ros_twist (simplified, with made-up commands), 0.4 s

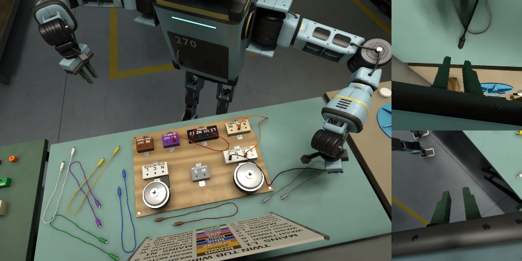R 379 -339 238, 0 15 -99, 100 1 0, 23. L 294 657 72, -15 52 -84, -96 -26 1, 23. Base. Camera 763 323 916, -42 -23 -88, -41 91 -5

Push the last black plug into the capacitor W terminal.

right_twist: {linear: {x: 0.000, y: 0.000, z: 0.000}, angular: {x: 0.00, y: 0.00, z: 0.00}}
right_gripper: {position: 0.023}
left_twist: {linear: {x: -0.016, y: 0.023, z: -0.065}, angular: {x: 0.19, y: 0.04, z: 0.04}}
left_gripper: {position: 0.023}
cmd_vel: {linear: {x: 0.000, y: 0.000}, angular: {z: 0.000}}
